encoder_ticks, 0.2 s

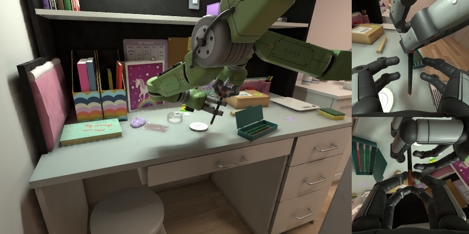R joints -58 -10 18 97 99 115 147, 421 22 923, 64 -25 -73, 61 74 28, 3, tips 18 -9 146, 18 10 146, -18 5 145, -18 -5 145. L joints 13 -12 47 33 106 -119 17, 414 42 865, -5 -94 -33, -100 3 6, 43, tips 18 30 132, 18 -29 132, -18 -29 132, -18 29 132. Torso joints 799. Camera -202 450 1108, 87 -32 -37, -34 -94 2
1392,1934,2258,3156,3174,3361,3719,3,18,-9,146,18,10,146,-18,5,145,-18,-5,145,2196,1906,2578,2422,3252,697,2240,43,18,30,132,18,-29,132,-18,-29,132,-18,29,132,799

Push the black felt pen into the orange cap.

1392,1934,2258,3156,3174,3361,3719,0,18,16,132,16,-27,123,-18,-27,123,-18,26,124,2196,1906,2578,2422,3252,697,2240,69,18,47,147,18,-44,145,-18,-45,145,-18,46,146,799
